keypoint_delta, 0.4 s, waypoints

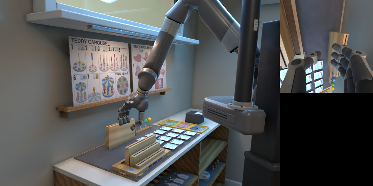R -45 329 1168, -32 92 23, -76 -40 52, 33, tips 0 -29 176, 30 27 178, 0 27 178, -30 27 179. Base. Camera 478, 0 14 99, 100 -3 0

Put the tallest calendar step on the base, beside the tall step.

R483509565475491515486486509t500499500i500499500m500499500r500500500 B500500500
